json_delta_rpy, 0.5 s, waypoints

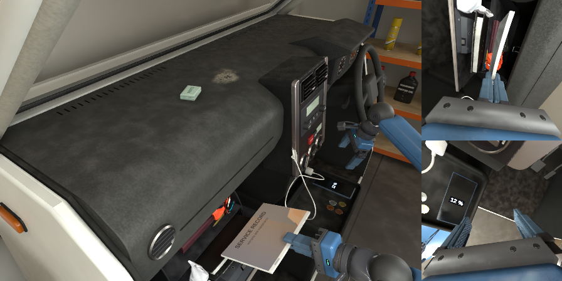R 450 -364 798, 28 -11 -95, 55 -79 26, 94. L 450 181 867, 93 -9 -34, 34 0 94, 5. Camera 325 701 1509, 48 -67 -57, -81 -58 1

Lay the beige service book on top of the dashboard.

{"right": {"position": {"x": -0.1, "y": 0.0, "z": 0.0}}, "left": {"position": {"x": -1.7, "y": 2.7, "z": 176.2}, "rotation": {"roll": 0.0, "pitch": -19.8, "yaw": 0.1}, "grip": 0.00}}
